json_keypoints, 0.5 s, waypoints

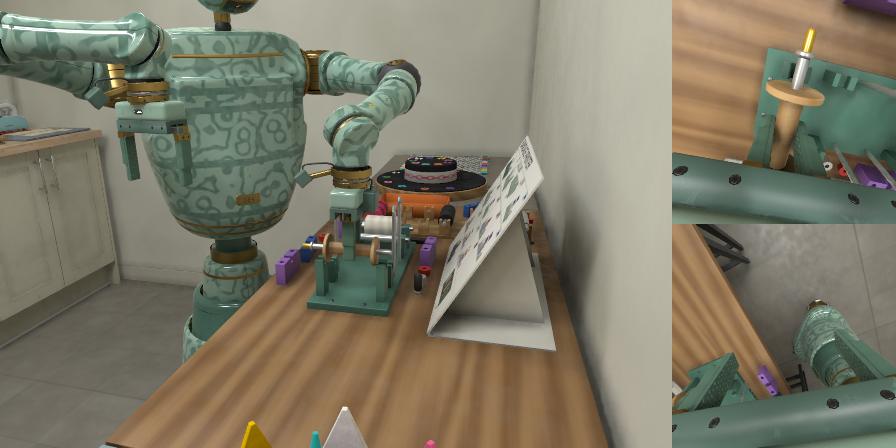R 404 -239 250, 0 0 -100, -84 -54 0, 110. L 551 47 102, -1 -1 -100, -70 71 0, 21. Base. Camera 1290 -389 424, -84 46 -30, 49 87 -3
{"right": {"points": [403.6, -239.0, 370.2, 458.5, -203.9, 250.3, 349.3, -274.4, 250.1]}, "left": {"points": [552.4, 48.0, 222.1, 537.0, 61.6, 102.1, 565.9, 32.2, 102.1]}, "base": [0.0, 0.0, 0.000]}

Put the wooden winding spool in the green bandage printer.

{"right": {"points": [403.9, -238.5, 370.7, 458.8, -203.4, 250.8, 349.6, -273.9, 250.5]}, "left": {"points": [552.0, 46.9, 196.1, 539.5, 59.1, 76.1, 563.4, 34.7, 76.0]}, "base": [0.0, 0.1, 0.000]}
